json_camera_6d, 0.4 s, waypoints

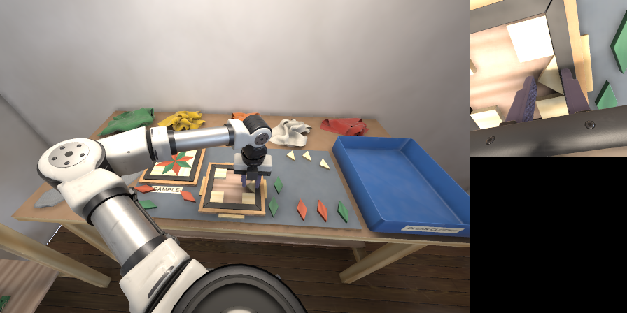R 53 92 622, 0 70 71, 100 5 -6, 33. Base. Camera 546, 0 -71 -71
{"arm": {"position": [0.053, 0.092, 0.622], "rotation": [0.076, -0.712, 0.698, 0.997, 0.052, -0.057], "gripper": 0.033}, "base": [0.000, 0.000, 0.000]}

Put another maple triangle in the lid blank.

{"arm": {"position": [0.059, 0.078, 0.614], "rotation": [0.077, -0.711, 0.699, 0.997, 0.051, -0.058], "gripper": 0.037}, "base": [0.000, 0.000, 0.000]}
